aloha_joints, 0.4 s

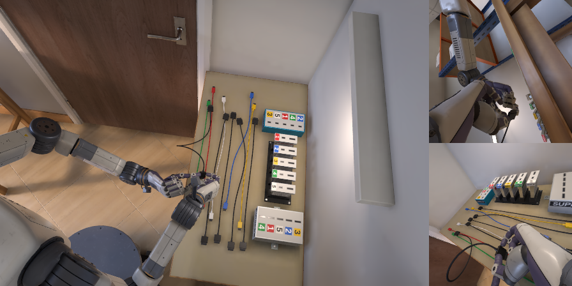R joints -3 14 14 122 24 -71 75, 527 -295 889, 52 63 -57, 58 -76 -31, 9, tips 18 30 107, 17 65 108, 6 45 63, -10 44 55, -22 42 51. L joints 53 1 -106 67 -120 -44 102, 480 -265 880, 74 -67 10, 65 67 -35, 14, tips 15 -26 124, 15 -67 125, 6 -43 74, -10 -40 66, -22 -39 59. Torso joints 702. Base. Camera 207 -480 2000, 37 17 -91, 50 -86 4
[0.917, 0.021, -1.849, 1.172, -2.103, -0.762, 1.780, 0.15, 0.015, -0.026, 0.124, 0.015, -0.067, 0.125, 0.006, -0.043, 0.074, -0.010, -0.040, 0.066, -0.022, -0.039, 0.059, -0.053, 0.251, 0.242, 2.124, 0.416, -1.244, 1.309, 0.10, 0.018, 0.030, 0.107, 0.017, 0.065, 0.108, 0.006, 0.045, 0.063, -0.010, 0.044, 0.055, -0.022, 0.042, 0.051, 0.702, 0.000, 0.000, 0.000]

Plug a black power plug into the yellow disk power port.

[0.923, 0.003, -1.852, 1.144, -2.104, -0.766, 1.797, 0.15, 0.015, -0.026, 0.124, 0.015, -0.067, 0.125, 0.006, -0.043, 0.075, -0.010, -0.040, 0.067, -0.022, -0.039, 0.059, -0.036, 0.248, 0.253, 2.120, 0.455, -1.279, 1.328, 0.00, 0.018, 0.038, 0.103, 0.019, 0.057, 0.104, 0.006, 0.045, 0.063, -0.010, 0.044, 0.055, -0.021, 0.042, 0.051, 0.702, 0.000, 0.000, 0.000]
